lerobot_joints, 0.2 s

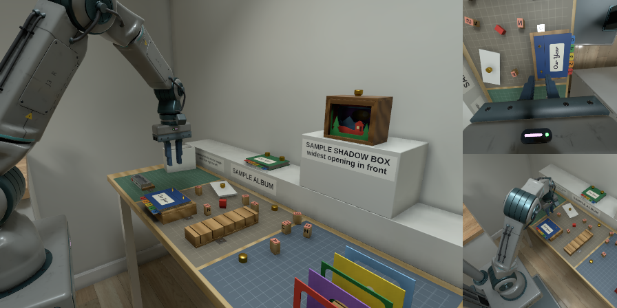R joints 7 27 44 106 -23 55 -48, 488 218 157, 1 1 -100, -100 -8 -1, 22. Torso joints 474. Base. Camera 208 -605 408, 50 83 -26, 85 -52 -2
{"j1.pos": 7.0, "j2.pos": 27.5, "j3.pos": 43.7, "j4.pos": 105.6, "j5.pos": -22.6, "j6.pos": 55.3, "j7.pos": -48.4, "grip.pos": 20, "t1.pos": 474.2, "forward.pos": 0.0, "left.pos": 0.0, "turn_left.pos": 0.0}

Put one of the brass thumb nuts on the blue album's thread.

{"j1.pos": 7.1, "j2.pos": 27.2, "j3.pos": 43.8, "j4.pos": 105.9, "j5.pos": -22.5, "j6.pos": 55.1, "j7.pos": -48.4, "grip.pos": 20, "t1.pos": 474.2, "forward.pos": 13.1, "left.pos": 0.0, "turn_left.pos": -0.3}
